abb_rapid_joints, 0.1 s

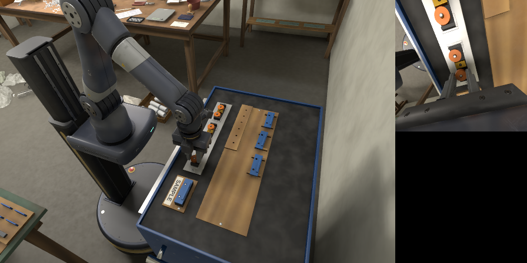R joints 9 26 99 0 55 81, 450 -59 31, 0 0 -100, 100 1 0, 25. Torso joints 541. Base. Camera 679 -470 678, -30 60 -74, 92 38 -7
MoveAbsJ [8.6,26.4,98.5,-0.1,55.0,81.1], vmax, fine, tool0;
g_MoveTo 24.7;
Set_torso [541.0];
Set_base [0.0,0.0,0.0];

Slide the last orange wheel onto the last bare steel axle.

MoveAbsJ [8.6,26.9,98.7,-0.1,54.3,81.2], vmax, fine, tool0;
g_MoveTo 14.3;
